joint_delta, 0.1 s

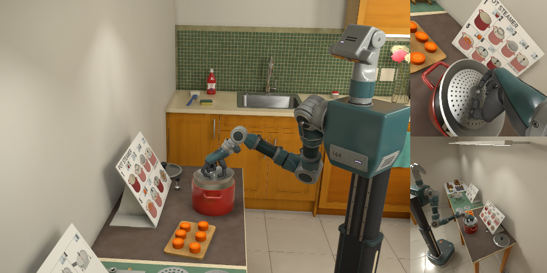R joints -28 13 73 115 45 -78 -17, 165 -567 138, 0 0 -100, 80 -60 0, 18, tips 18 23 107, 19 68 109, 6 45 63, -10 43 56, -22 42 51. Torso joints 875. Base. Camera 1199 650 912, -59 -73 -34, -78 62 2

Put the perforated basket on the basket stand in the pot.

R500498500495501506495485t501515494i502484492m500500500r500499500l500500500
